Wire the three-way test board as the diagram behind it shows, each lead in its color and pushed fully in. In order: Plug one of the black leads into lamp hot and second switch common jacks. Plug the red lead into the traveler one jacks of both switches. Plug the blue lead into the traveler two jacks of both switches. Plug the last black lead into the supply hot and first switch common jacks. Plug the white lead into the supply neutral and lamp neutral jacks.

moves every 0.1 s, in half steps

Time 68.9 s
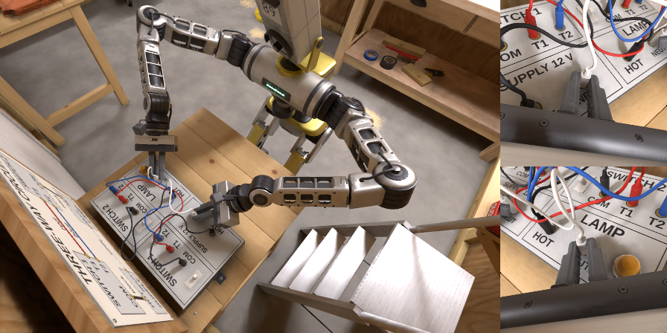C560 R438670337499557418400499500011e426621451 L469671310419557491489500599011e583624312

R500520500 L499518498e488488504
R500508500 L499506498
R500500500 L499498498
R500496500506500499500 L499496498
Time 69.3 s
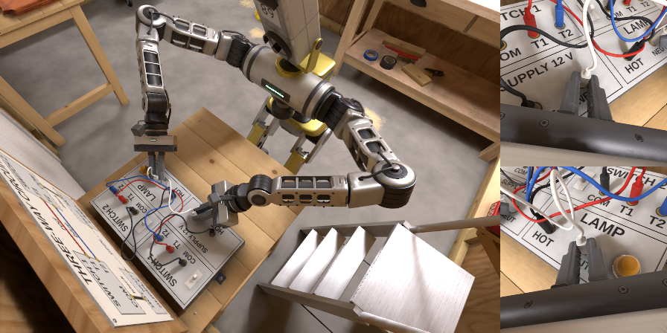C560 R438670337500560420400500500011e427620450 L469671310421560492489500599011e583622312

hold
hold
R500496500500500500513 L500496500498500501513
hold
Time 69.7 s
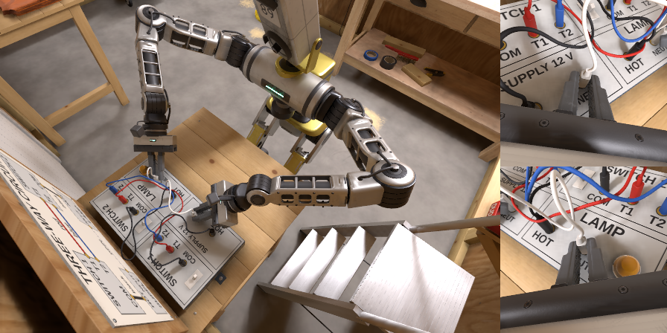C560 R438670337500562421400500500011e427620450 L469671310422562492489499599014e583622312

R501498502 L503498501500500500500
hold
R501502502
R500494509 L507492501
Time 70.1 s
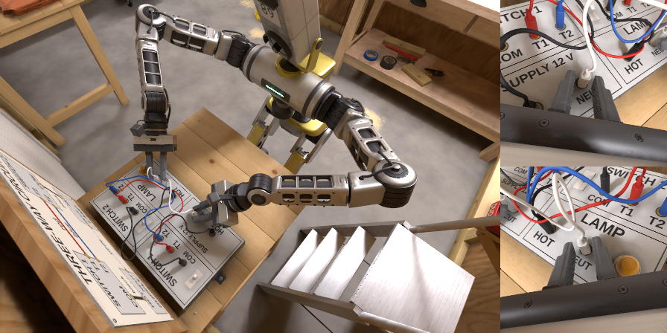C560 R438670337500561421400500500024e427619450 L469670310421561492489500599024e583622312

R499482521 L521482501
R499462538 L538462505
R500444554 L555444506
R500428563e508488570 L562428507
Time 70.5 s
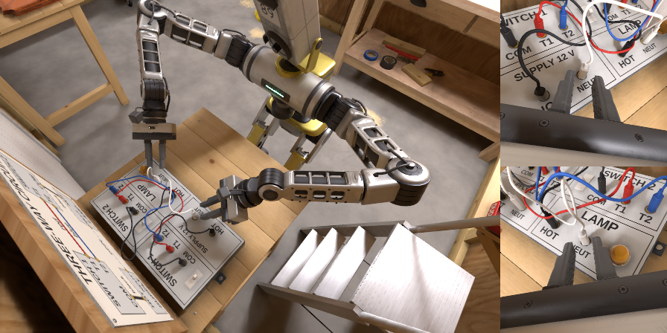C560 R438662345500561421400500500024e427618459 L477662311421561491489500599024e592621314

R501420564500500500515e511490571 L564420508500500500515
R501422560e512496563 L560422508
R499430552500500500521 L552430505500500500525
R498450537 L536450504
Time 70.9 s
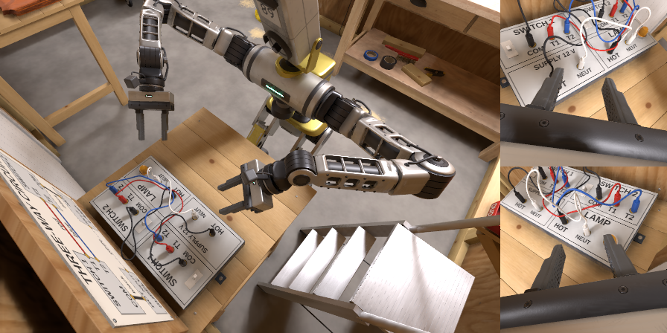C560 R438647357500561421400500500052e429617473 L488648312421561491489500599053e604621318

R500468522 L521470503
R500486509 L509486500
hold
hold
